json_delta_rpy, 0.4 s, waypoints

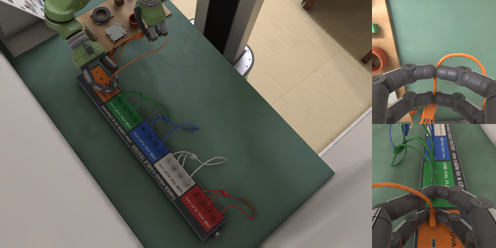R 620 13 64, 19 84 -50, 97 -22 -1, 0, tips 18 -3 142, 18 5 144, -18 6 145, -18 -10 146. L 400 -10 88, 0 0 -100, 33 94 0, 0, tips 18 8 132, 18 -5 132, -18 -6 132, -18 7 131. Base. Camera 885 431 980, -32 -17 -93, -61 79 6

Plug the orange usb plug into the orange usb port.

{"right": {"position": {"x": -4.0, "y": -0.9, "z": -14.6}, "rotation": {"roll": -0.4, "pitch": 0.6, "yaw": 0.3}, "thumb": {"thumb_x": 0.0, "thumb_y": 10.6, "thumb_z": -6.9}, "index": {"index_x": 0.0, "index_y": -22.0, "index_z": -12.9}, "middle": {"middle_x": 0.0, "middle_y": -27.8, "middle_z": -15.9}, "ring": {"ring_x": 0.0, "ring_y": 29.9, "ring_z": -16.9}}, "left": {"position": {"x": 1.2, "y": -0.4, "z": -0.5}, "rotation": {"roll": 0.0, "pitch": 0.1, "yaw": 0.0}, "thumb": {"thumb_x": 0.0, "thumb_y": -8.2, "thumb_z": -5.2}, "index": {"index_x": 0.0, "index_y": 12.0, "index_z": -8.1}, "middle": {"middle_x": 0.0, "middle_y": 12.1, "middle_z": -7.2}, "ring": {"ring_x": 0.0, "ring_y": -11.3, "ring_z": -7.3}}, "base": {"forward": -0.1, "left": -0.2, "turn_left": 0.0}}
